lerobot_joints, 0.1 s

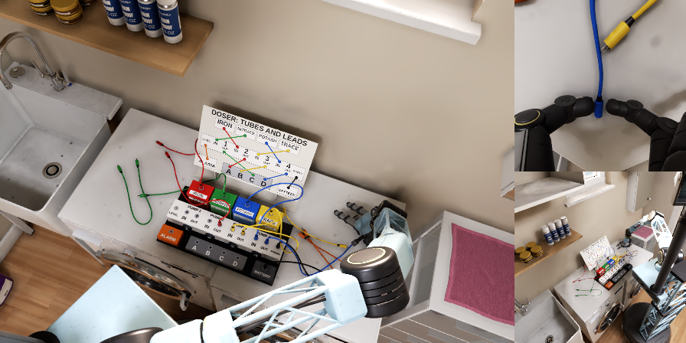R joints 33 80 30 70 139 -37 114, 842 -200 6, 8 7 -99, 29 95 9, 14, tips 0 -20 158, 30 125 157, 0 18 160, -30 125 156. Torso joints 762. Base. Camera 169 -161 1401, 39 28 -88, 64 -76 5
{"j1.pos": 32.8, "j2.pos": 79.8, "j3.pos": 29.5, "j4.pos": 69.8, "j5.pos": 139.0, "j6.pos": -37.0, "j7.pos": 113.6, "grip.pos": 9, "thumb_x.pos": 0.0, "thumb_y.pos": -20.0, "thumb_z.pos": 158.1, "index_x.pos": 30.3, "index_y.pos": 124.6, "index_z.pos": 157.0, "middle_x.pos": 0.0, "middle_y.pos": 17.6, "middle_z.pos": 159.8, "ring_x.pos": -30.3, "ring_y.pos": 124.9, "ring_z.pos": 156.4, "t1.pos": 762.2, "forward.pos": 0.0, "left.pos": 0.0, "turn_left.pos": 0.0}

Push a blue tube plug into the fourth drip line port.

{"j1.pos": 32.6, "j2.pos": 80.6, "j3.pos": 29.6, "j4.pos": 68.7, "j5.pos": 139.0, "j6.pos": -37.3, "j7.pos": 113.2, "grip.pos": 9, "thumb_x.pos": 0.0, "thumb_y.pos": -20.0, "thumb_z.pos": 158.3, "index_x.pos": 30.3, "index_y.pos": 124.9, "index_z.pos": 156.7, "middle_x.pos": 0.0, "middle_y.pos": 17.2, "middle_z.pos": 159.8, "ring_x.pos": -30.3, "ring_y.pos": 124.3, "ring_z.pos": 156.7, "t1.pos": 762.2, "forward.pos": 0.1, "left.pos": 0.0, "turn_left.pos": 0.0}
